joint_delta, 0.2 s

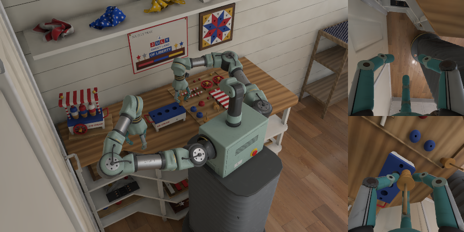R joints 104 23 -97 88 -112 108 36, 532 -98 169, -1 0 -100, -99 13 1, 33, tips 0 -25 146, 21 12 145, -21 12 145. L joints 135 71 -100 128 -108 134 -54, 304 337 280, 0 0 -100, 42 -91 0, 60, tips 0 38 147, 33 -18 146, -33 -19 147. Torso joints 322. Base. Camera -633 795 1395, 59 -43 -68, -62 -79 -4

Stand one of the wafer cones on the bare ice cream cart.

R507390493379521495365485t500511496i485492493m515492493 L500500500500501500500501t500500499i500500500m500501500 B500500500
